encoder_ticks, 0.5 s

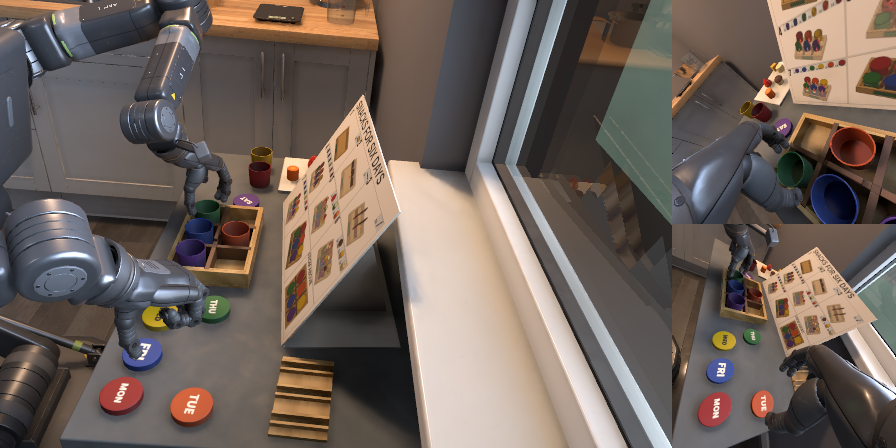R joints 128 84 -112 111 111 -62 -28, 442 -346 141, 0 0 -100, 64 77 0, 62, tips 15 8 124, 24 85 126, 6 85 126, -10 40 66, -21 39 59. L joints 118 14 -113 116 81 -97 152, 430 76 64, -1 -2 -100, -60 -80 2, 60, tips 14 -8 124, 24 -83 125, 7 -83 126, -10 -42 57, -22 -41 52. Torso joints 180. Base. Camera 597 -821 641, 8 82 -56, 100 -5 8
3509,3009,773,3305,3316,1346,1726,62,15,8,124,24,85,126,6,85,126,-10,40,66,-21,39,59,3387,2208,758,3368,2969,940,3781,60,14,-8,124,24,-83,125,7,-83,126,-10,-42,57,-22,-41,52,180,0,0,2048

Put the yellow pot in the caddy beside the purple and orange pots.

3509,3009,772,3305,3316,1347,1725,62,15,7,124,24,85,126,6,85,126,-10,40,66,-22,39,59,3451,2423,696,3476,2877,984,3633,65,15,-7,124,24,-87,125,6,-86,126,-10,-40,65,-22,-40,59,180,0,0,2048
